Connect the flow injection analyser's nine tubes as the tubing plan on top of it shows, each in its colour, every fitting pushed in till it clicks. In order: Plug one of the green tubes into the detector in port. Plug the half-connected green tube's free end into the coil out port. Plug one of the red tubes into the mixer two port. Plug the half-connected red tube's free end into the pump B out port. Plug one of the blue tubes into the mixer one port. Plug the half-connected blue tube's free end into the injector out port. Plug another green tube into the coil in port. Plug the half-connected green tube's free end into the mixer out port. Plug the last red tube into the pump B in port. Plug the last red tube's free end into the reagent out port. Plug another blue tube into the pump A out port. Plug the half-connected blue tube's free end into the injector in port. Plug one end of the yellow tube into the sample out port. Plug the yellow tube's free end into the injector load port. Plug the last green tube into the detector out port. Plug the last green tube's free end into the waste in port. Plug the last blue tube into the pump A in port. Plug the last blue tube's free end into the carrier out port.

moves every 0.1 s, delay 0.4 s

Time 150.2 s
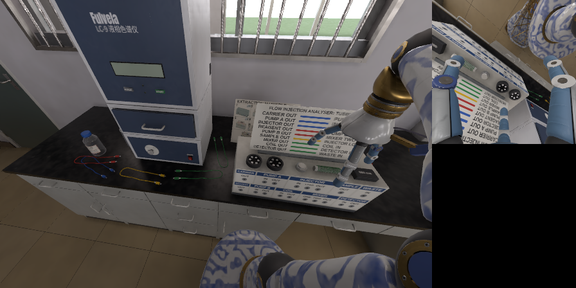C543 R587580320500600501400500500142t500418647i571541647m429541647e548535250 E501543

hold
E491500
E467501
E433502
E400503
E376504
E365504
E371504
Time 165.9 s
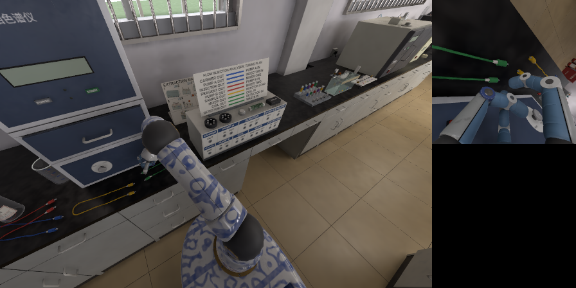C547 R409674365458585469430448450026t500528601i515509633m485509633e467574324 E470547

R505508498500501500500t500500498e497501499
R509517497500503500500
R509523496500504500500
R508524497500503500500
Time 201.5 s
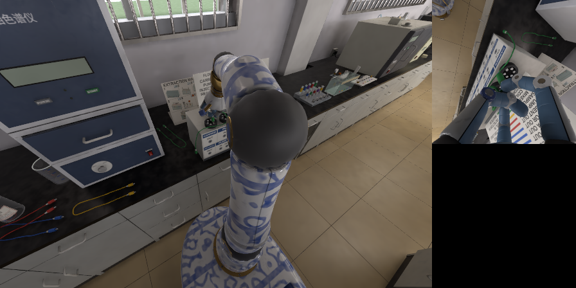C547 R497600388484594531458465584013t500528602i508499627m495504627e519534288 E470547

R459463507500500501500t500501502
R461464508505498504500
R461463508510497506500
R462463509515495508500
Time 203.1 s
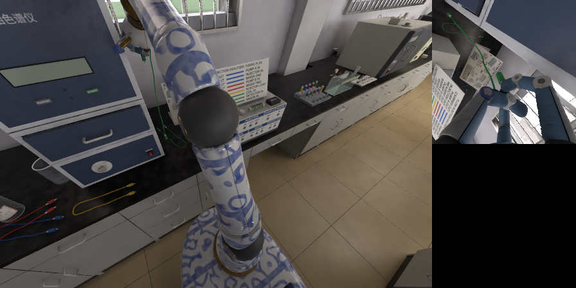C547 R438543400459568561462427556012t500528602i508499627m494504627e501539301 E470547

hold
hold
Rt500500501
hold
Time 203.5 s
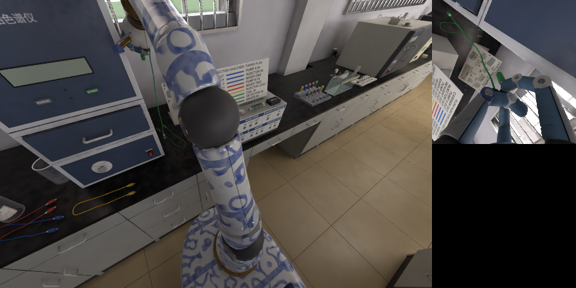C547 R438543400459567561463426556012t500528602i508499627m495504627e501539301 E470547

Rt500500502
hold
hold
hold
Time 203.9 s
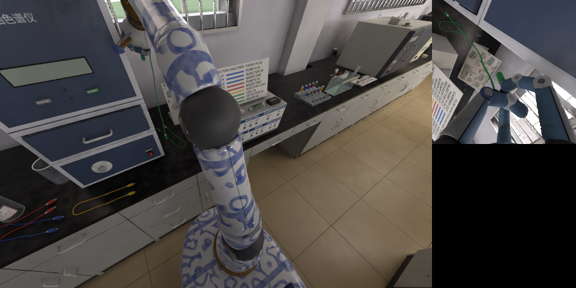C547 R438543400459567562463426555012t500528601i508499627m494504627e501539300 E470547

Rt500500498
hold
hold
hold
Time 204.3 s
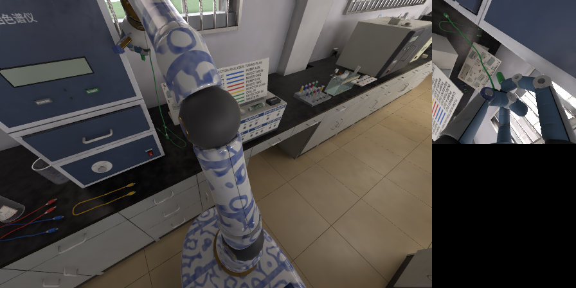C547 R438543400459567562463426555012t500528603i508499627m495504627e501539300 E470547

Rt500500501
hold
Rt500500502
hold
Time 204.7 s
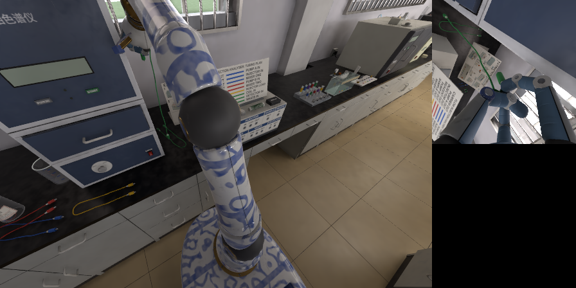C547 R438543400459567562463426555012t500528601i508499627m494504627e501539300 E470547

hold
hold
Rt500500498
hold
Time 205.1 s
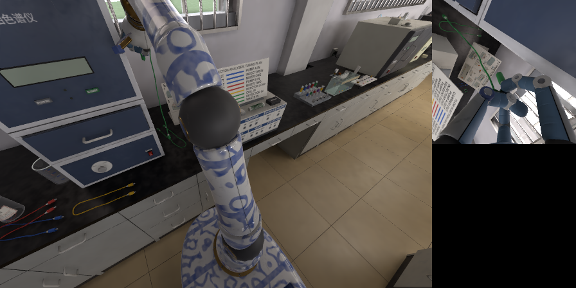C547 R438543400459567562463426555012t500528602i508499627m495504627e501539300 E470547

hold
hold
Rt500500501
hold
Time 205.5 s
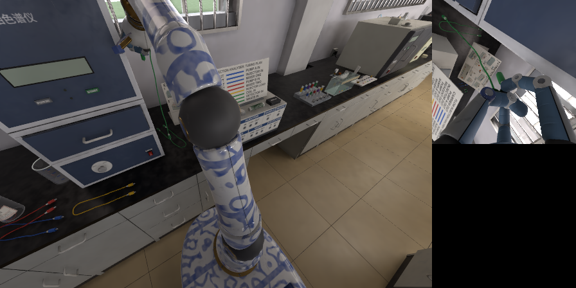C547 R438543400459567562463426555012t500528601i508499627m495504627e501539300 E470547

Rt500500502
Rt500500501
hold
hold
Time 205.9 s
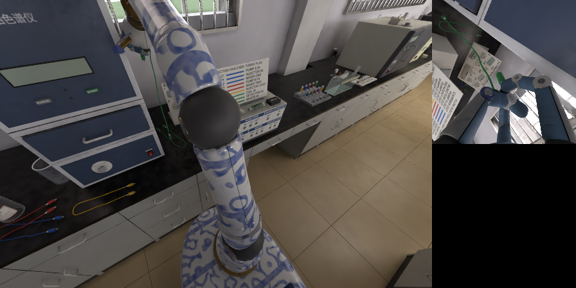C547 R438543400459567562463426555013t500528601i508499627m495504627e501539300 E470547

Rt500500499
Rt500500498
hold
hold
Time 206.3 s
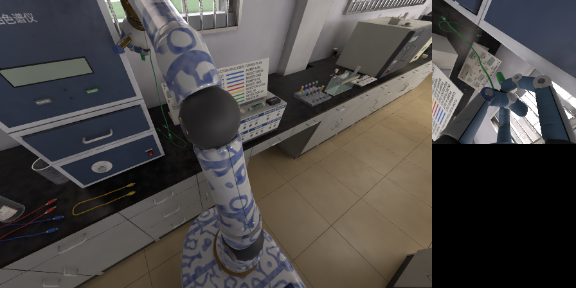C547 R438543400459567562463426555013t500528602i508499627m495504627e501539300 E470547

R510499494497501499500t500500501
R521499488493503497500
R533499482490504494500t500500502
R540500479488505493500
R547500477487507493500
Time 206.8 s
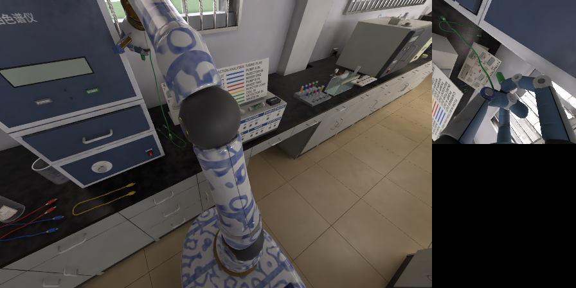C547 R438543400459567562463426555013t500528600i508499627m495504627e501539300 E470547

R551500479487508493500
R553500484489509494500t500500498
R553500490491510495500
R556500496493511496500
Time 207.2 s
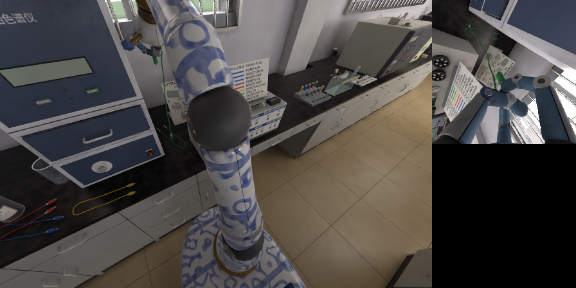C547 R454544392468578553461438568013t500528603i508499627m494504627e505538298 E470547

R556500502495512497500
R556500507498514498500t500500501
R557500511500515499500
R557499513501514499500t500500502
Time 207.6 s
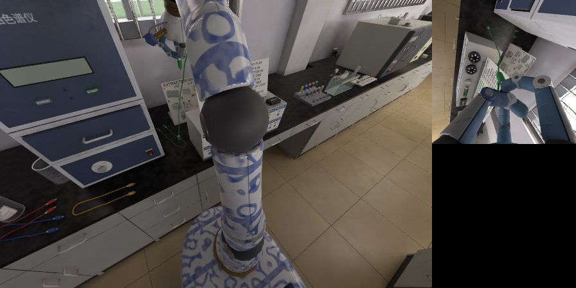C547 R476544386481587545467451581013t500528601i508499627m494504627e510536295 E470547

R558499515501514499500
R557500516501515500500
R557500515502515500500
R554499514502514499500t500500498
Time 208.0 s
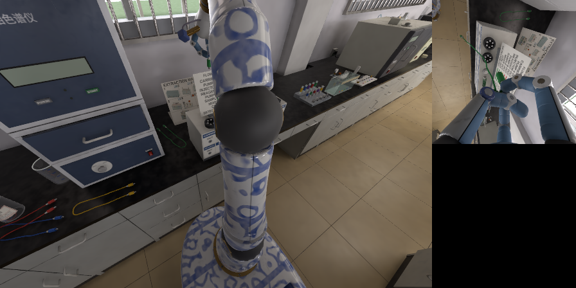C547 R497544389490588545481453586013t500528601i507498626m494504628e514536295 E470547

R549499512502512499500
R539500511502510499500
R530500508501508500500
R516500504501505500500
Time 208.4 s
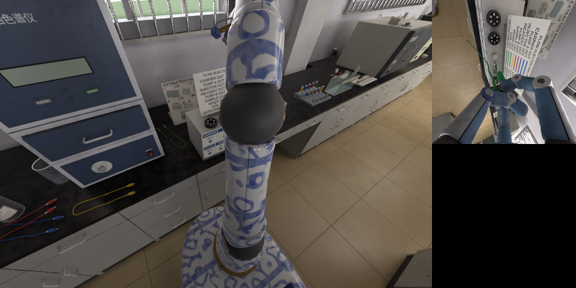C547 R525544396500588548502452588012t500528603i507498626m494504628e517537300 E470547

Rt500500501
Rt500500502
R500499500
hold
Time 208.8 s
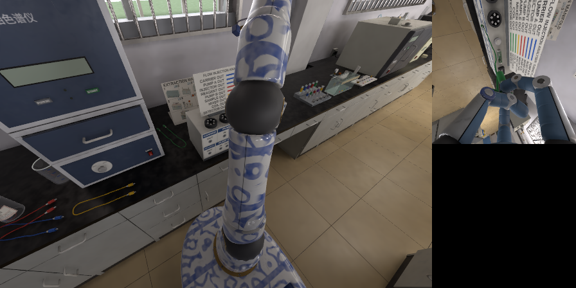C547 R539544400507587549512451586012t500528601i507498626m494504628e520539307 E470547

hold
Rt500500498 E509500
E533500
E563500
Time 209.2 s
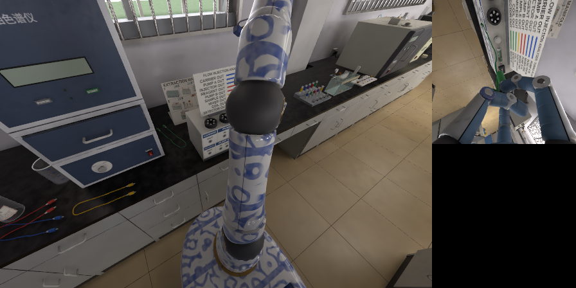C547 R541544400508587549514450586012t500528603i507498626m494504628e520539307 E470547

E585500
Rt500500501 E587500
E567500
hold
